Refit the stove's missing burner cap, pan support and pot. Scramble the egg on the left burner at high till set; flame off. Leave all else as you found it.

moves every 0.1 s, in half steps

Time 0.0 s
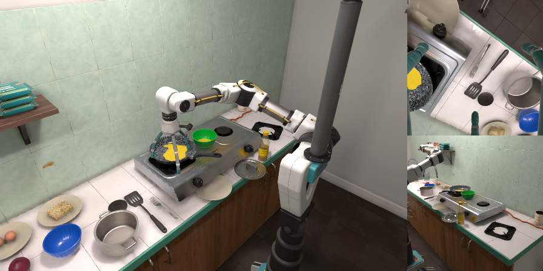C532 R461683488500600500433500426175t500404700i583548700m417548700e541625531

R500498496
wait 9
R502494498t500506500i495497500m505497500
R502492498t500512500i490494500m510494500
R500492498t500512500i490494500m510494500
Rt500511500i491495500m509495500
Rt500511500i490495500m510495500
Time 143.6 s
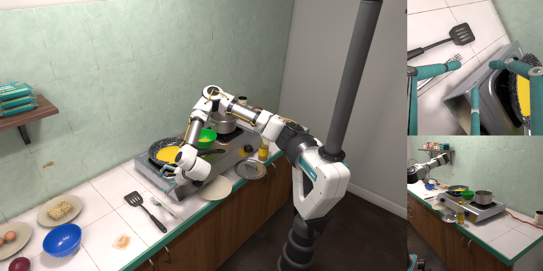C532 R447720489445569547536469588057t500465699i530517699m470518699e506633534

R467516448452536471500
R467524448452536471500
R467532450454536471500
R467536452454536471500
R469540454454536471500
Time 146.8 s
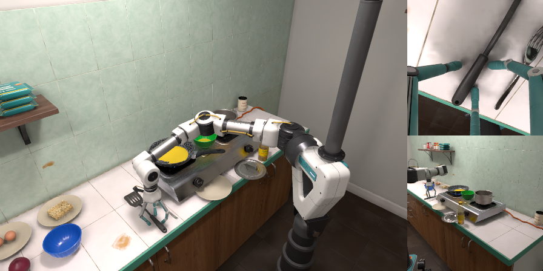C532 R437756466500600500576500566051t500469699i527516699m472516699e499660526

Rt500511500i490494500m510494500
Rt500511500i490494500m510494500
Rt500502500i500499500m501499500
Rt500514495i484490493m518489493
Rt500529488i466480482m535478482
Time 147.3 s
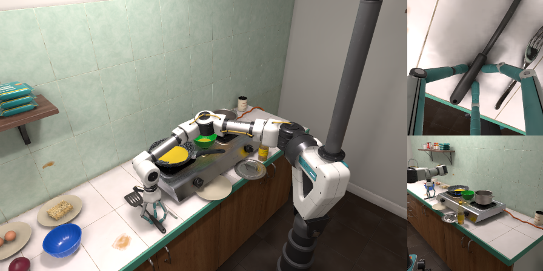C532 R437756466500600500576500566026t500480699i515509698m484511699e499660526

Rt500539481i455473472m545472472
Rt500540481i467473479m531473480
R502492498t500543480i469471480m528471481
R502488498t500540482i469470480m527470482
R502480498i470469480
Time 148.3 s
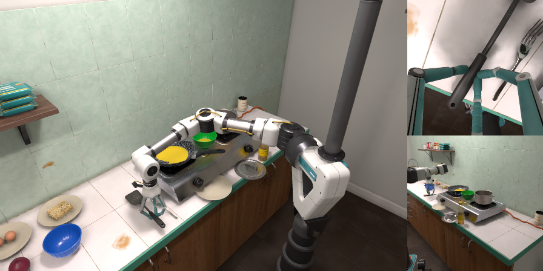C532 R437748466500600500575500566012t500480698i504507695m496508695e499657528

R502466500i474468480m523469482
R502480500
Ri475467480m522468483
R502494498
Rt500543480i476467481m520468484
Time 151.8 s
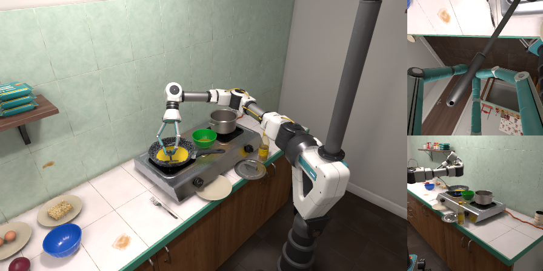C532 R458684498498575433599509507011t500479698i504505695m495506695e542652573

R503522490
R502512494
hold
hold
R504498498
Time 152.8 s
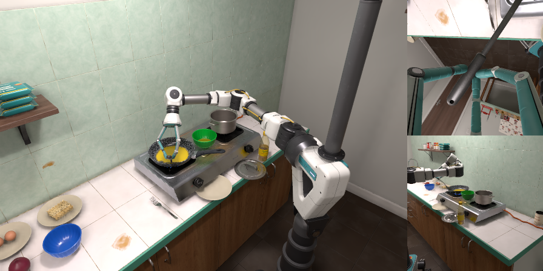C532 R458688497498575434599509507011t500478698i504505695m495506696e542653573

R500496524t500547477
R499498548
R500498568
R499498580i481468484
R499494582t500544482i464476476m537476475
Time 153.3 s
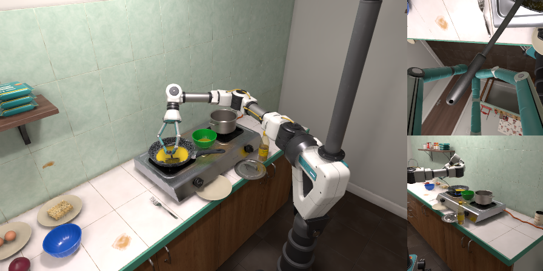C532 R457688509498575433599509507011t500478698i504505695m494505696e544654574

R497482574
R498468564
R496458556
R493456550
R484472555
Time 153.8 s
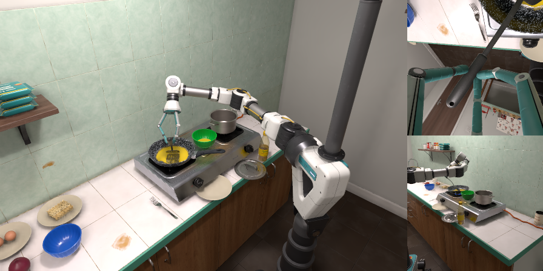C532 R455682523498574433599509507012t500480698i503508695m496508696e544653574

R480494559
R483518551
R486532529
R484532499
R476526474e479500489
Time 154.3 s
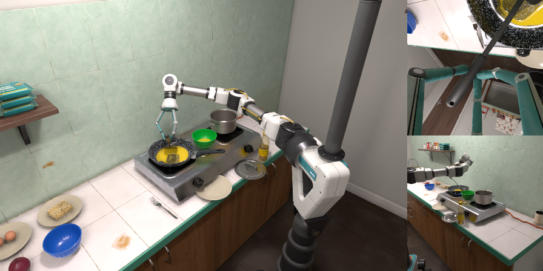C532 R451686532498574433599508507012t500480698i503508695m496508696e540653572

R467514450
R466504432
R479498420
R497496420
R515486427
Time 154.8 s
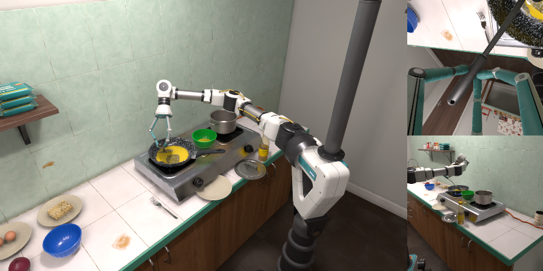C532 R445688519499575434599508507012t500480698i503508695m496508696e535652569

R526476436
R530462446
R531454454
R543460455
R557480452
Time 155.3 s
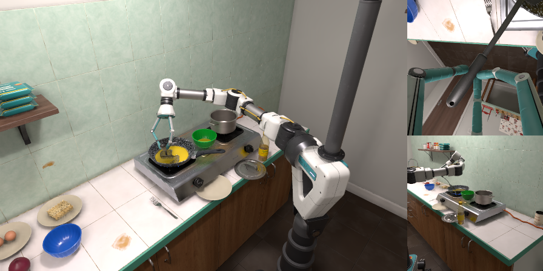C532 R451681507498575434599509507012t500480698i503508695m496508696e538651570

R563502454
R559516462
R543528479
R532536496
R535528520
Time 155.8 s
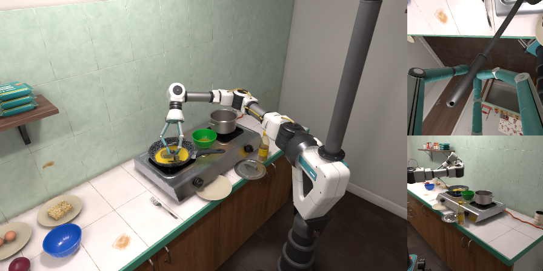C532 R461685501498575434599509507012t500480698i503508695m496508696e546654575

R541518541
R540506559
R530500568
R507494571
R489488569
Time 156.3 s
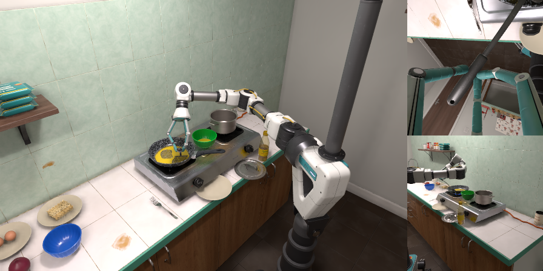C532 R467688513498575433599509507012t500480698i503508695m496508696e554655579

R482472559
R483458549
R479456547
R471464550
R462484558
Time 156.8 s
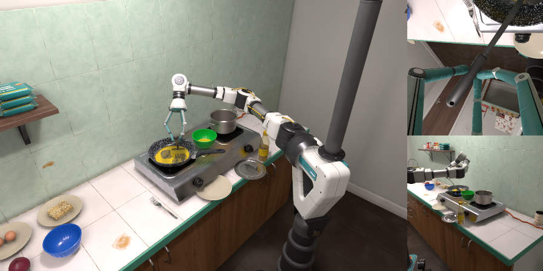C532 R462681526498574433599509507012t500480698i503508695m496508696e549654577

R458502559
R467522550
R478532533
R491532515e494498498
R500526504
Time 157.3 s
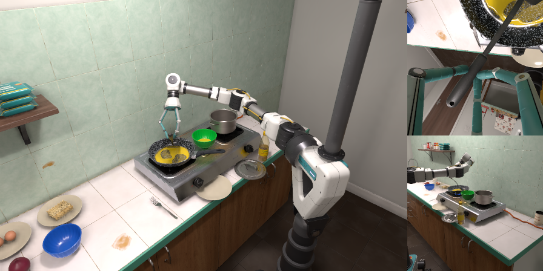C532 R455685535499574433599508507012t500480698i503508695m496508696e543654574

R504516498
hold
hold
hold
hold
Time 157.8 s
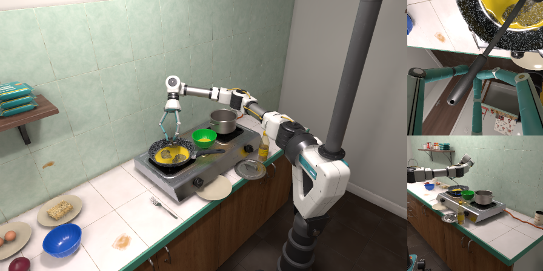C532 R455688535498575434599509507012t500480698i503508695m496508696e544653574

hold
hold
hold
R503496484
R504496470
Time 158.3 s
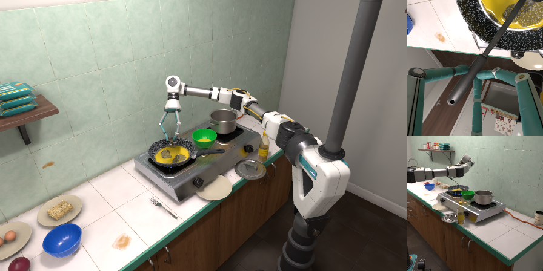C532 R455688535498575434599509507012t500480698i503508695m496508696e544653574

R508496446
R509496428
R510496416
R510494412
R508488416
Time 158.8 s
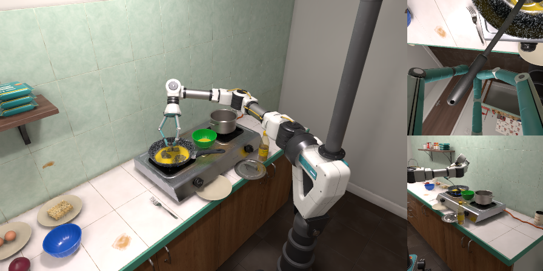C532 R456688521498575434599509507012t500480698i503508695m496508696e545654574

R507476424
R504462436
R502454444
R494466441
R490488439
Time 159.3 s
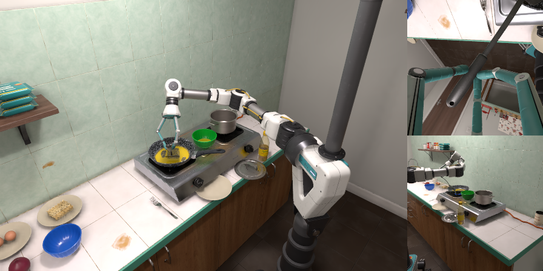C532 R456682508498575434599509507012t500480698i503508695m496508696e542652573

R487514447
R488530465
R482534493
R471526516e486498493
R461516538
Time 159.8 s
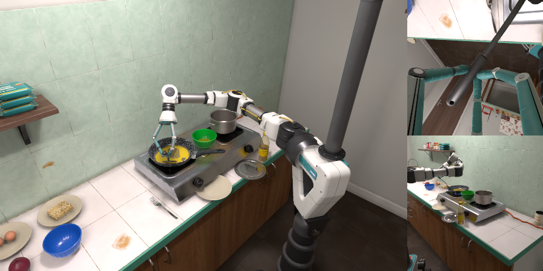C532 R452687501498575434599508507012t500481698i503508695m496508696e538653571

R458504555
R473500568
R491494574
R507484569
R516470561
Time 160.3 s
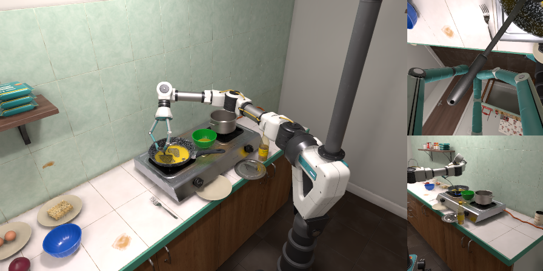C532 R446688514498575433599508507012t500480698i503508695m496508696e535652569

R523458550
R527454544
R541466549
R552482556
R554504556
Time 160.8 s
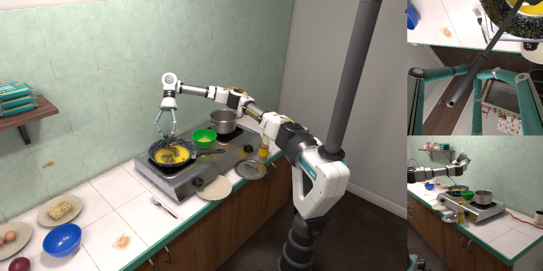C532 R452681527498575434599509507012t500481698i503508695m496508696e541651572

R549518547
R536532524
R530536500
R536528476
R545516457
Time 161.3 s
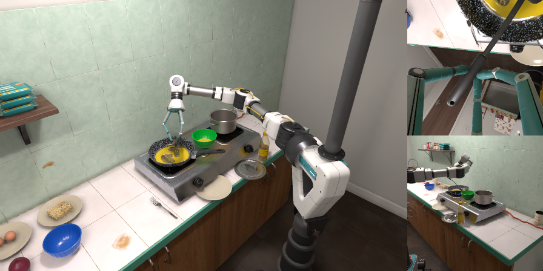C532 R460687532498575434599509507012t500480698i503508695m496508696e550654577

R548504439
R541498429
R521496421
R503492422
R493476431
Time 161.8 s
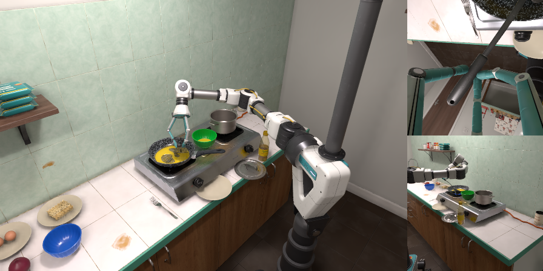C532 R467688518498575434599509507012t500481698i503508695m496508696e554655579

R488460441
R483454447
R480462445
R470480438
R464498434
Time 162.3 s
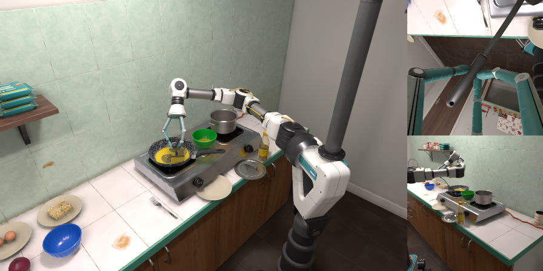C532 R462681505498575434599508507012t500481698i503508695m496508696e546653575

R470518444
R480532463
R493534482
R501528492
R502516496
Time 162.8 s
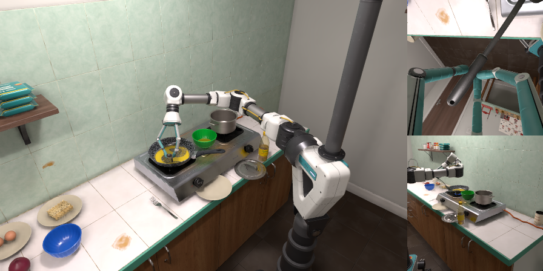C532 R458687497498575434599508507012t500480698i503508695m496508696e542654573

Re508492505
hold
R504496498
hold
hold
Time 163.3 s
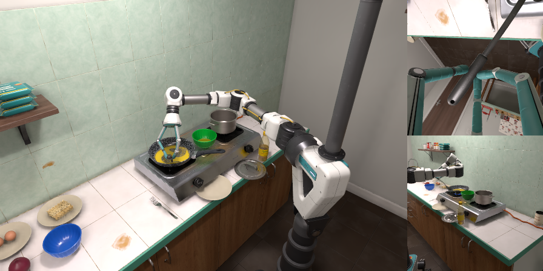C532 R458688497498575434599509507012t500480698i503508695m496508696e542654573

R501496510
R500496526
R501496550
R500498568
R499498580
